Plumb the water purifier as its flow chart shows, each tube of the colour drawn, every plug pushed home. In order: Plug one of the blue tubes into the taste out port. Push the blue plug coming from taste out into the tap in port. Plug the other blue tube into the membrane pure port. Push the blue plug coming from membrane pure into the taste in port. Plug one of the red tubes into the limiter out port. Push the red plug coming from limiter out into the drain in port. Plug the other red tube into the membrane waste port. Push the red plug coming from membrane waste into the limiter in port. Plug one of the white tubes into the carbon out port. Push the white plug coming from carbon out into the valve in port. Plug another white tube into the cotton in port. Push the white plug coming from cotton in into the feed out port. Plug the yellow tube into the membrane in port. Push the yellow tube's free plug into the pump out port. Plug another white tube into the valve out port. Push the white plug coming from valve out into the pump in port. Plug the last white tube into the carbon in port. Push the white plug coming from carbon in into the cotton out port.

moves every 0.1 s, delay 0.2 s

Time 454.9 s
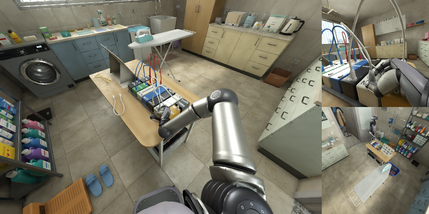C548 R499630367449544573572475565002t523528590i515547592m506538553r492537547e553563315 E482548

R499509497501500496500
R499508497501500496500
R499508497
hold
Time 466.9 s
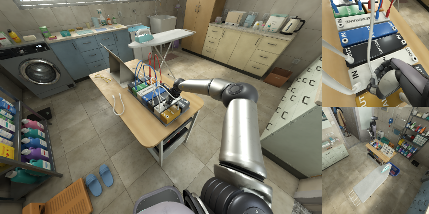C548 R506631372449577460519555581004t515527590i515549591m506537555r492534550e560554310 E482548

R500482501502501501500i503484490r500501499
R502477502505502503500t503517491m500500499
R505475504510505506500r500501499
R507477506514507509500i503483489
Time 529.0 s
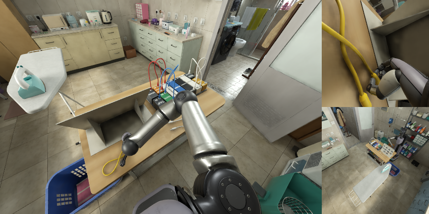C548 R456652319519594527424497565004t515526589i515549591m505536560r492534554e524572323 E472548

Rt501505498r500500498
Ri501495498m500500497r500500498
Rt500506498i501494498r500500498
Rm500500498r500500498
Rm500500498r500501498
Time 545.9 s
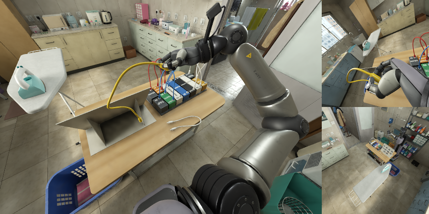C548 R500538324425526439448533579004t517527591i516548592m505538552r492536547e590566293 E472548

hold
hold
hold
Ri500487492
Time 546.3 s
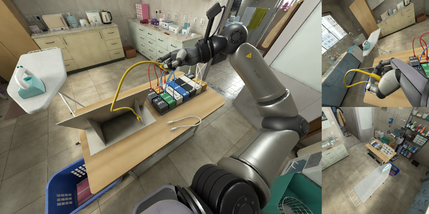C548 R500538324425526439448533579003t516528590i519548592m505538552r492536547e590566293 E472548

hold
hold
Ri503489493
hold
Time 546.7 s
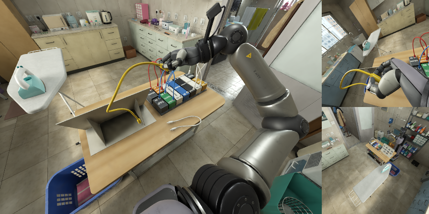C548 R500538324425526439448533579003t516528591i515548592m505538552r492536547e590566293 E472548

hold
hold
hold
hold
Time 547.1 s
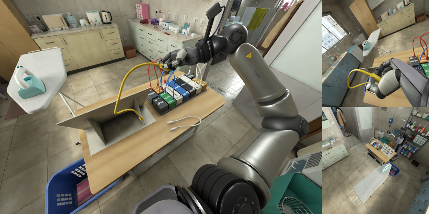C548 R500538324425526439448533579003t516528591i515548592m505538552r492536547e590566293 E472548

hold
hold
hold
hold
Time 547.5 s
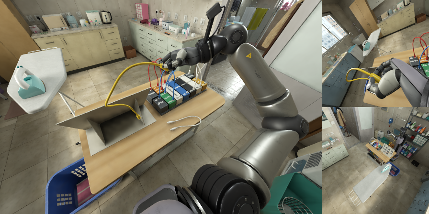C548 R500538324425526439448533579003t516528591i515548592m505538552r492536547e590566293 E472548

hold
hold
hold
hold
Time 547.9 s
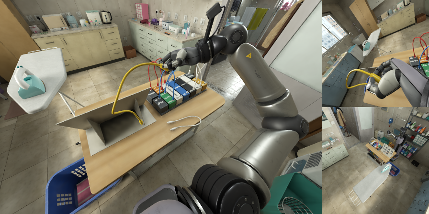C548 R500538324425526439448533579003t516528591i515548592m505538552r492536547e590566293 E472548

hold
hold
hold
hold
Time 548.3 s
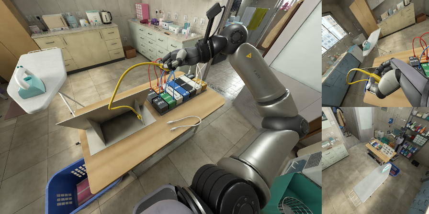C548 R500538324425526439448533579003t516528591i515548592m505538552r492536547e590566293 E472548

hold
hold
hold
Rt500512493
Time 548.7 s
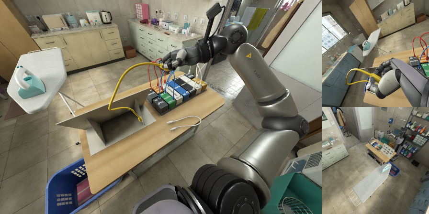C548 R500538324425526439448533579003t516528591i515548592m505538552r492536547e590566293 E472548

hold
hold
hold
hold
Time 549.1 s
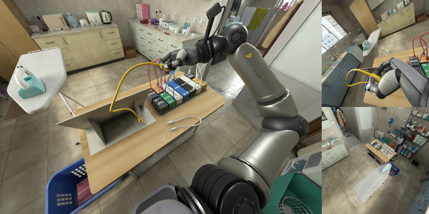C548 R500538324425526439448533579003t516527590i515548592m505538552r492536547e590566293 E472548

hold
hold
hold
hold
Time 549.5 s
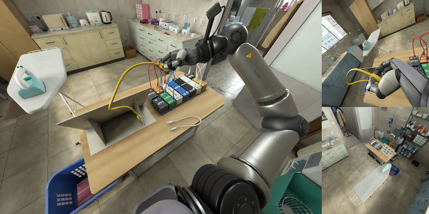C548 R500538324425526439448533579003t516527590i515548592m505538552r492536547e590566293 E472548

hold
hold
hold
hold
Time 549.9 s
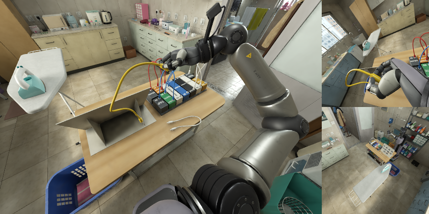C548 R500538324425526439448533579003t516527590i515548592m505538552r492536547e590566293 E472548

hold
hold
hold
hold
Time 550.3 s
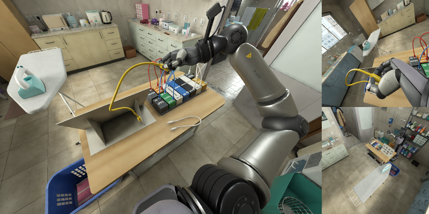C548 R500538324425526439448533579003t516527590i515548592m505538552r492536547e590566293 E472548

hold
Rt499512494i502488493
hold
hold
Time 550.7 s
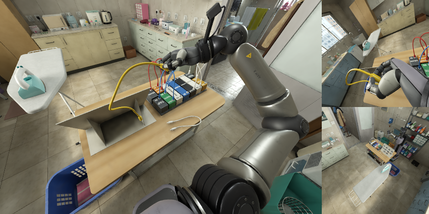C548 R500538324425526439448533579003t516527590i516548592m505538552r492536547e590566293 E472548

hold
hold
hold
hold
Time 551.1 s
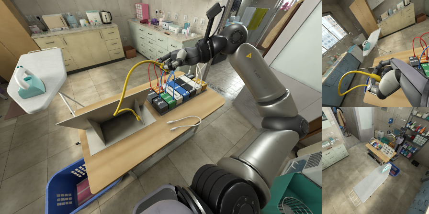C548 R500538324425526439448533579003t514527590i518547592m505538552r492536547e590566293 E472548

hold
Rt503512494
hold
hold
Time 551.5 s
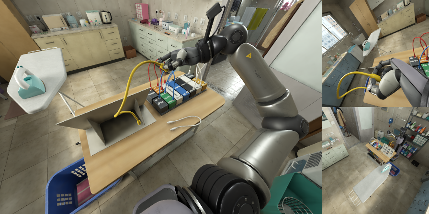C548 R500538324425526439448533579003t513527590i518547592m505538552r492536547e590566293 E472548

hold
hold
hold
hold
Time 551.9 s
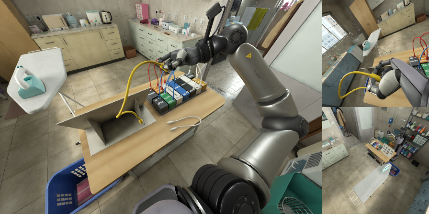C548 R500538324425526439448533579003t514527590i518547592m505538552r492536547e590566293 E472548

hold
hold
hold
hold
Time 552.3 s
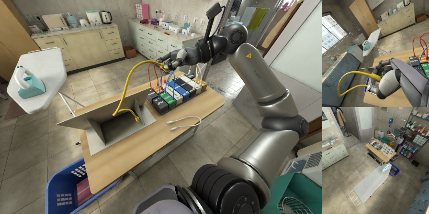C548 R500538324425526439448533579003t514527590i518547592m505538552r492536547e590566293 E472548

Rt503513494
hold
hold
hold
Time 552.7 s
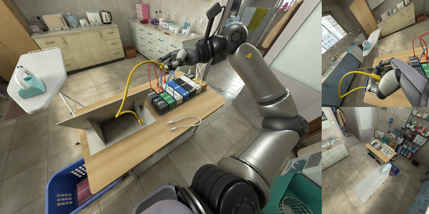C548 R500538324425526439448533579003t515527591i518547592m505538552r492536547e590566293 E472548

hold
hold
hold
hold
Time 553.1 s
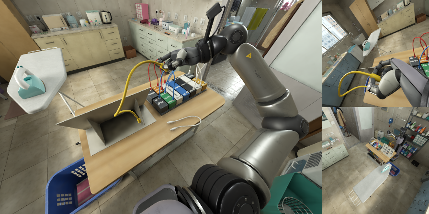C548 R500538324425526439448533579003t515527591i518547592m505538552r492536547e590566293 E472548

hold
hold
Rt504513493i500488493
hold
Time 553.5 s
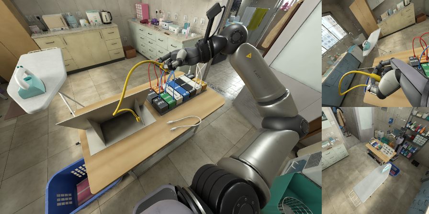C548 R500538324425526439448533579003t515527591i518547592m505538552r492536547e590566293 E472548

hold
Ri502489494
hold
hold
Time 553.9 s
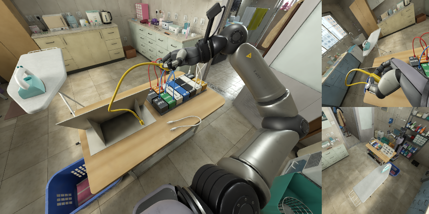C548 R500538324425526439448533579003t518527590i515548592m505538552r492536547e590566293 E472548

Rt500513494i500488492
hold
hold
Ri502489493
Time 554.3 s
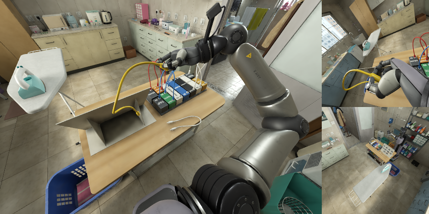C548 R500538324425526439448533579003t517527590i516548592m505538552r492536547e590566293 E472548

hold
hold
Ri499488492
hold
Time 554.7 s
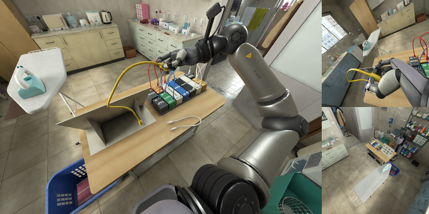C548 R500538324425526439448533579003t517528591i520547592m505538552r492536547e590566293 E472548

hold
Ri503489493
hold
hold
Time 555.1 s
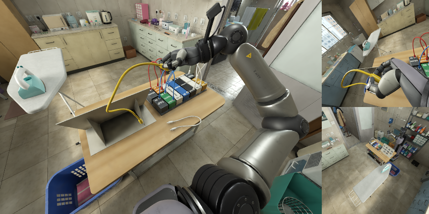C548 R500538324425526439448533579003t517527591i515548592m505538552r492536547e590566293 E472548

hold
hold
hold
hold
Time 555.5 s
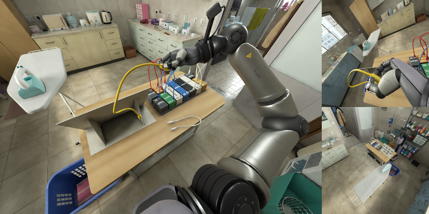C548 R500538324425526439448533579003t517528591i515548592m505538552r492536547e590566293 E472548

hold
hold
hold
Rt499512494
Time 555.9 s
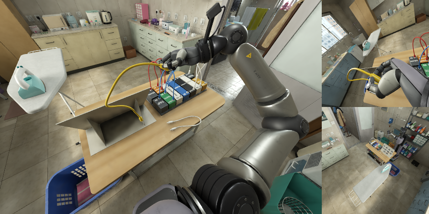C548 R500538324425526439448533579003t517528591i515548592m505538552r492536547e590566293 E472548

hold
hold
hold
hold
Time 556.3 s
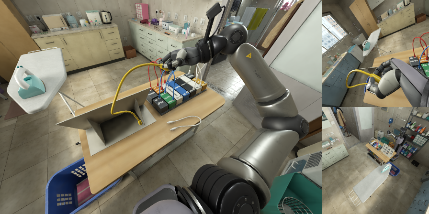C548 R500538324425526439448533579003t516528591i515548592m505538552r492536547e590566293 E472548

hold
hold
hold
hold
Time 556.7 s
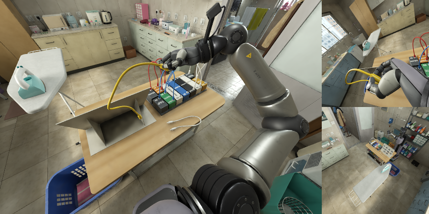C548 R500538324425526439448533579003t516528591i515548592m505538552r492536547e590566293 E472548

hold
hold
hold
hold
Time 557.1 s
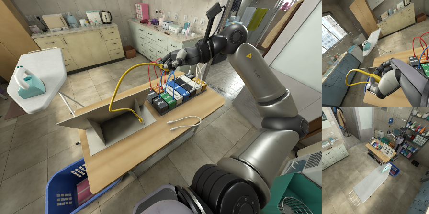C548 R500538324425526439448533579003t516528591i515548592m505538552r492536547e590566293 E472548

hold
Rt499512494i502488492
hold
hold
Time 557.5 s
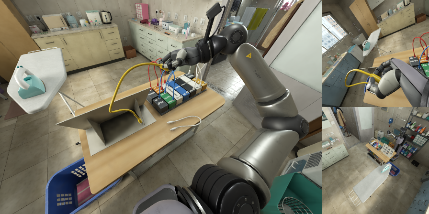C548 R500538324425526439448533579003t516528591i515548592m505538552r492536547e590566293 E472548

hold
hold
hold
hold
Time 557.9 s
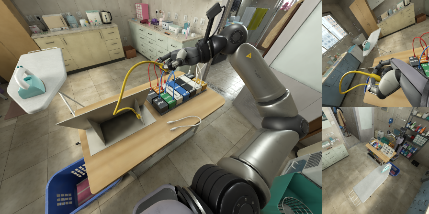C548 R500538324425526439448533579003t515528591i519548592m505538552r492536547e590566293 E472548

hold
hold
hold
hold
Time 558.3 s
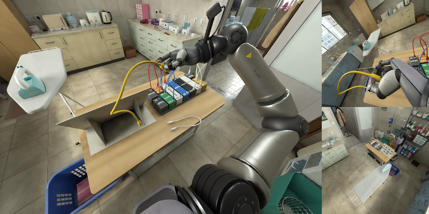C548 R500538324425526439448533579003t514528591i519548592m505538552r492536547e590566293 E472548

Rt502512494i499488492
hold
hold
hold
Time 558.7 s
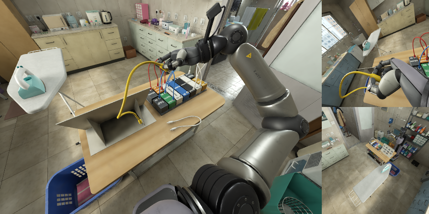C548 R500538324425526439448533579003t515528591i518548592m505538552r492536547e590566293 E472548

hold
hold
hold
hold
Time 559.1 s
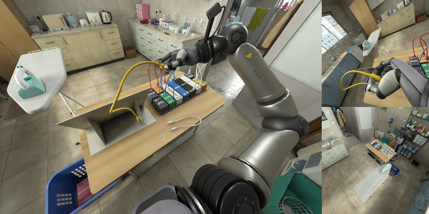C548 R500538324425526439448533579003t515528591i517548592m505538552r492536547e590566293 E472548

hold
hold
hold
hold
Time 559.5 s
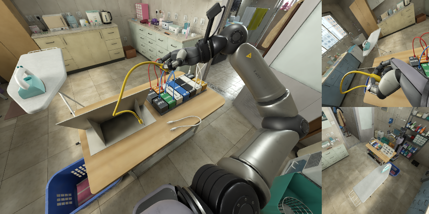C548 R500538324425526439448533579003t515528590i517548592m505538552r492536547e590566293 E472548

hold
hold
hold
hold
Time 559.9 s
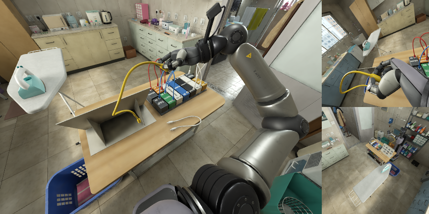C548 R500538324425526439448533579003t515528590i517548592m505538552r492536547e590566293 E472548

R498501499
R495507498502500499500t503510495i501489493
R492515496504499497500t503509496i501490494
R486528494508498495500i501491495
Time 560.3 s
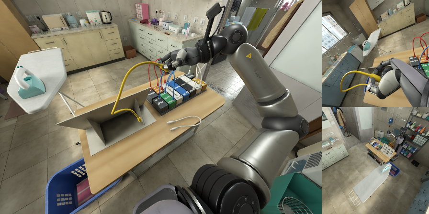C548 R500538324425526439448533579003t515528591i517548592m505538552r492536547e590566293 E472548

R482539492511497494500t500508497
R480547492513497493500
R481551493513497493500i500492495
R485553496512497493500i501493496
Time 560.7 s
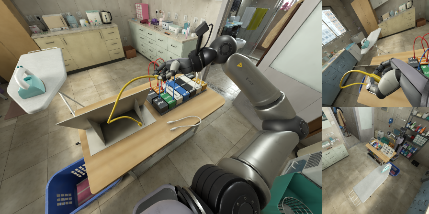C548 R496548322428536441447528580004t517527591i516548592m505538552r492536547e591568292 E472548

R489555499511497493500
R492556502511497494500t500508496
R493556503511497494500
R493556503511497494500t500510495i502491495
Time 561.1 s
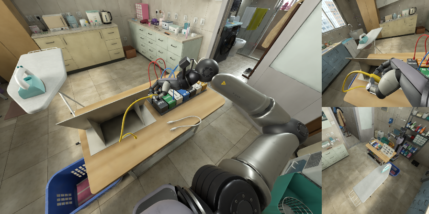C548 R491567321434550444447521582004t516527591i515548592m505538552r492536547e592570291 E472548

R493556502511497494500t500511495i502491494
R494556503511498494500
R493556504511498494500
R493556505511498494500
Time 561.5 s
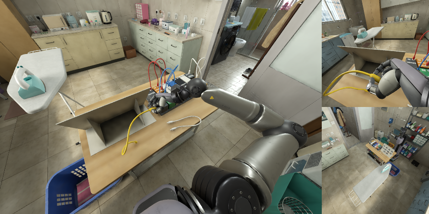C548 R489587323439561449445514582004t516527591i515548592m505538552r492536547e593573289 E472548

R492556506511497494500
R492555507511497495500
R491555507510498495500
R491555507510498495500
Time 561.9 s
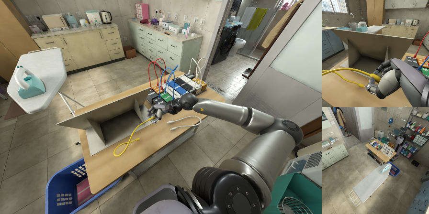C548 R487607325445571456443507582004t516527591i515548592m505538552r492536547e592574291 E472548

R492556507510498494500e485503519
R492555507510498495500
R493554507510498495500
R494551507508498497500
